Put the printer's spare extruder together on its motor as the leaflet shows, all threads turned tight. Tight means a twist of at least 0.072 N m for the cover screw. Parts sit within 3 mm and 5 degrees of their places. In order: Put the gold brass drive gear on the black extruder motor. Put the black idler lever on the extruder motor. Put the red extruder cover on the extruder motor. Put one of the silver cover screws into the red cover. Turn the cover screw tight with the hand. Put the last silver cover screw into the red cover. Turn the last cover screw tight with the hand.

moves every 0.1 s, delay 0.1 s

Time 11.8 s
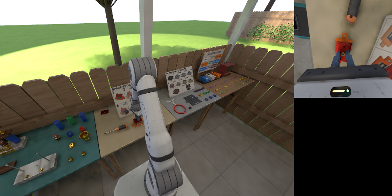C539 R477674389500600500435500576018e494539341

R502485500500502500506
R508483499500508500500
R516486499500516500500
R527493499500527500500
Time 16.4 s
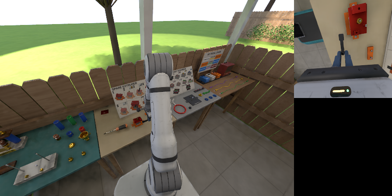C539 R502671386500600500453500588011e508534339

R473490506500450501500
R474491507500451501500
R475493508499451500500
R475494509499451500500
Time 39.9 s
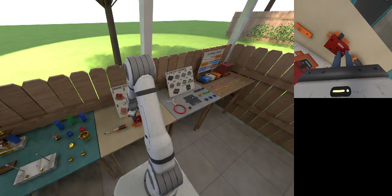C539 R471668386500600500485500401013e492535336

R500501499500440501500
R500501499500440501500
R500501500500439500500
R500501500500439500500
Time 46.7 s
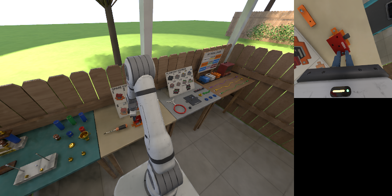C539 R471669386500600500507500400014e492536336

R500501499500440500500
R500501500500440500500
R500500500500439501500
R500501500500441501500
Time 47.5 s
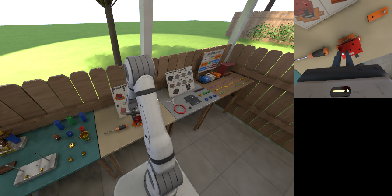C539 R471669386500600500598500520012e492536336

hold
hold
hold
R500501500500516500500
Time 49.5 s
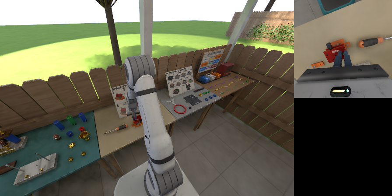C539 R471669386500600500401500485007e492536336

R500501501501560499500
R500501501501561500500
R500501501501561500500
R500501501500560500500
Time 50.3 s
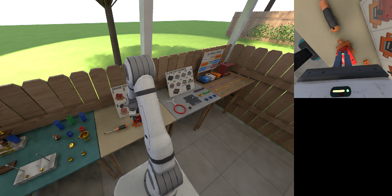C539 R471669386500600500507500600007e492536336

R500501500500559500500
R500501500500551499500
R500501500500541499510
R500501500500524500506
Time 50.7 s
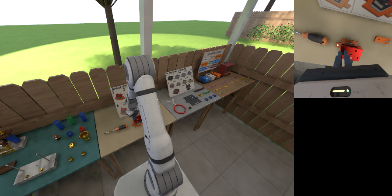C539 R471669386500600500577500564007e492536336

hold
hold
hold
hold
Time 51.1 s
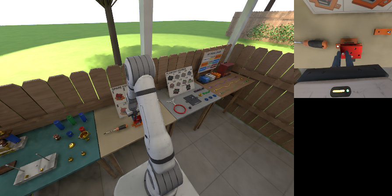C539 R471669386500600500585500553013e492536336

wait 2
R500501500500484500500
R500501500500467500500
R500501500500453500500
R500501500500445501500
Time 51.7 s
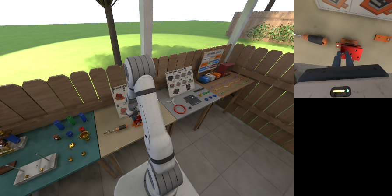C539 R471669386500600500570500571013e492536336

R500501500500441501500
R501501500500439501500
R500501499500439500500
R500501500500440500500
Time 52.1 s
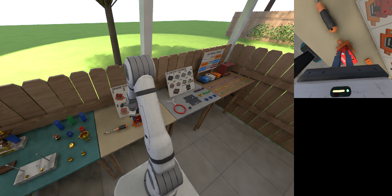C539 R471669386500600500492500600013e492536336

R500501500500440500500
R500501500499440501500
R500501500499439501500
R500501500500439500500
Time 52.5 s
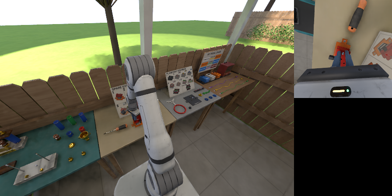C539 R471669386500600500418500557013e492536336

R500501500500440500500
R500501500500440500500
R500501500500440501500
R500501499500439501500
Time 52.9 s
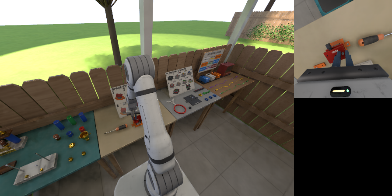C539 R471669386500600500404500471013e492536336

R500501500500439500500
R500501500500440500500
R500501500499440500500
R501501500500440500500
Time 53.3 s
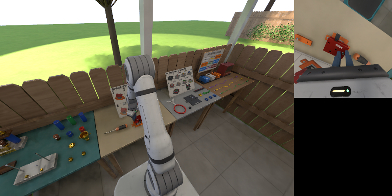C539 R471669386500600500463500407013e492536336

R500501500500439501500
R500501500500439501500
R500501500500440500500
R500501500500440500500
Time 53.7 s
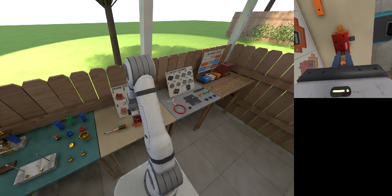C539 R471669386500600500550500413013e492536336

R500501500500440500500
R500501500500441501500
R500501499500448501500
R500501500500459500486
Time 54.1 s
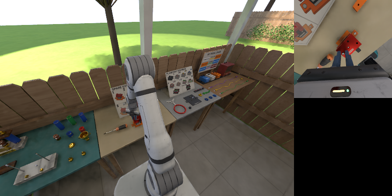C539 R471669386500600500599500484013e492536336

R500501500500477500500
R500501500500492500500
hold
hold
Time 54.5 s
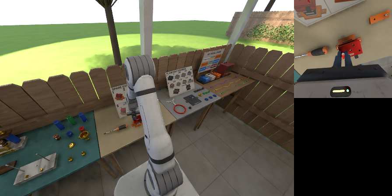C539 R471669386500600500597500522009e492536336

hold
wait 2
R500500500500516500500
R500500500500533500500
R500500500500547500500
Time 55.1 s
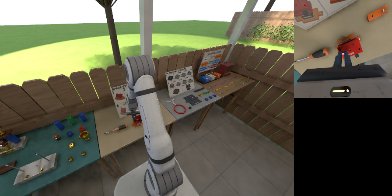C539 R471669386500600500600500507008e492536336

R500500500500556500500
R500500500500560499500
R500500500500560499500
R500500500500560499500
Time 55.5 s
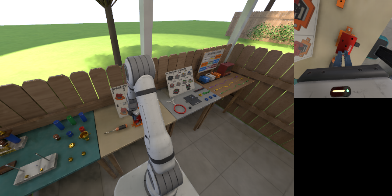C539 R471669386500600500573500431008e492536336

R500500500501560500500
R500500500501560500500
R500501500500561500500
R500501500500561500500
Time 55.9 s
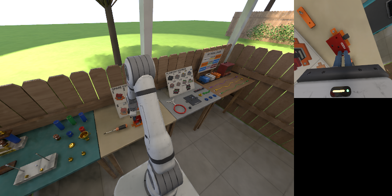C539 R471669386500600500493500400008e492536336

R500500500500560499500
R500501500500560499500
R500501500500560500500
R500501500500561500500
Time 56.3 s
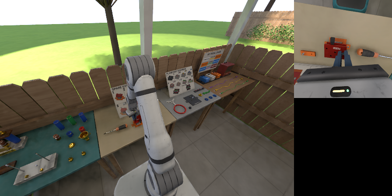C539 R471669386500600500417500444008e492536336

R500500501500561499500
R500501501500560499500
R500501501501560500500
R500501501501561500500
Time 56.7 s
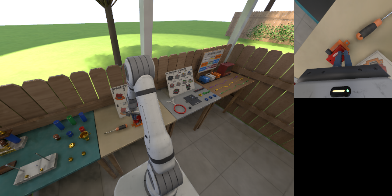C539 R471669386500600499404500529008e492536337

R500501501501561499500
R500501500501560499500
R500501500501560499500
R500501500500560500500
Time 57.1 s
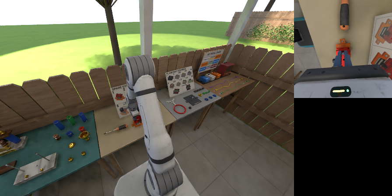C539 R471669386500600500463500593008e492536336

R500501500500560500500
R500501500500561500500
R500501500500559499500
R500501500500551499500
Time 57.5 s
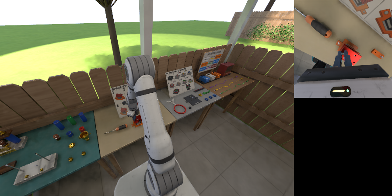C539 R471669386500600500540500592008e492536336

R500501500501541499510
R500501500501524500505
hold
R500501500500501500500
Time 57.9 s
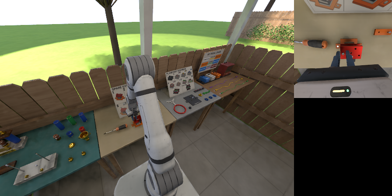C539 R471669386500600500585500553014e492536336

hold
hold
R501501500500484500500
R501500500500466500500
R500500500500453500500
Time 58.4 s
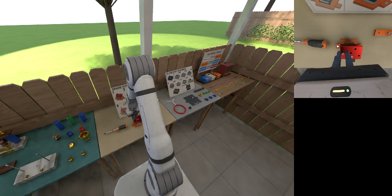C539 R471669386500600500584500555013e492536336

R500501500500445501500
R500501500499440501500
R500501500499439500500
R500501500500440500500
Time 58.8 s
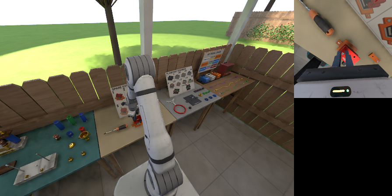C539 R471669386500600500515500599013e492536336

R500501499500440501500
R500501500500440501500
R500501500500440500500
R500501500500439500500
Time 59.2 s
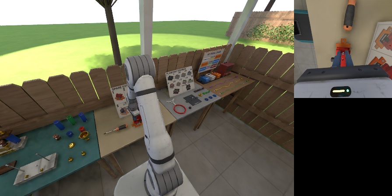C539 R471669386500600500432500573013e492536336

R500501500499439500500
R500501500499440500500
R500501500500440501500
R500501499500439501500
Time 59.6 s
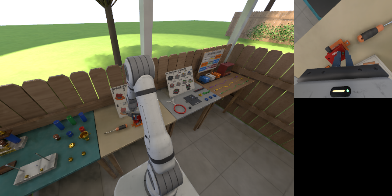C539 R471669386500600500400500493013e492536336

R500501500500439500500
R500501500500440500500
R500501500500440500500
R500501500500440500500
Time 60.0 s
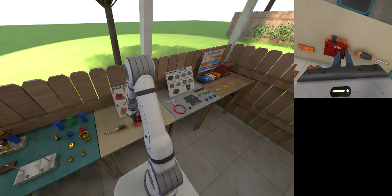C539 R471669386500600500443500418013e492536336

R500501500500439500500
R500501500499439501500
R500501500499440501500
R500501500500440500500
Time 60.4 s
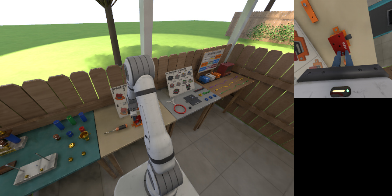C539 R471669386500600500529500404013e492536336

R500501500500439500500
R500501500500440501500
R501501500500441501500
R501501499500448500500
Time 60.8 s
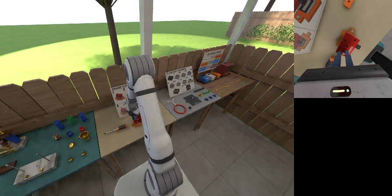C539 R471669386500600500593500463013e492536336

R500501500500459500487
R500501500500477500500
R500501500
R500501500500499500500
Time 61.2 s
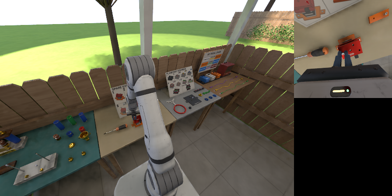C539 R471669386500600500598500522008e492536336

hold
hold
R500501500500516500500
R500501500500534500500
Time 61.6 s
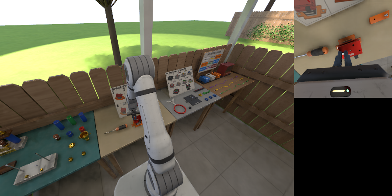C539 R471669386500600500598500520008e492536336

R500501500500547500500
R500501500500555500500
R500501500501559500500
R500501500501560499500
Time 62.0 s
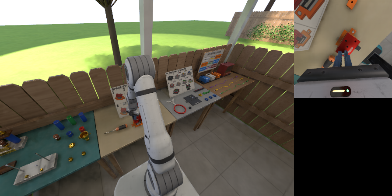C539 R471669386500600500586500450008e492536336

R500501500500561499500
R500501500500561500500
R500501500500560500500
R500501500500560500500
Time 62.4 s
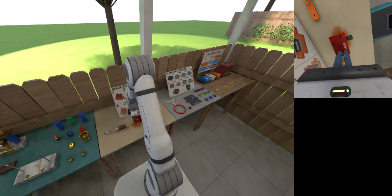C539 R471669386500600500515500401008e492536336

R499501500500561500500
R500501500500561499500
R500501500500560499500
R500501500500560500500
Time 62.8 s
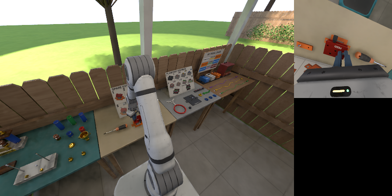C539 R471669386500600500440500420008e492536336

R500501501501560500500
R500501501501561499500
R500501501500561499500
R500501501500560500500
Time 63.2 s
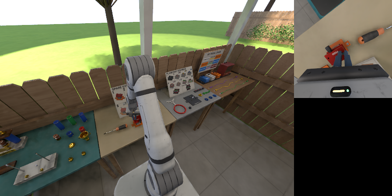C539 R471669386500600500400500508008e492536336

R500501501501560500500
R500501501501560499500
R500501501501560499500
R500501501501561500500
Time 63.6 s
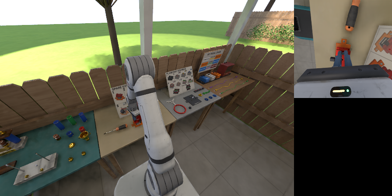C539 R471669386500600500435500576008e492536337

R500501500501561500500
R500501500500560500500
R500501500500560499500
R500501500500559499500
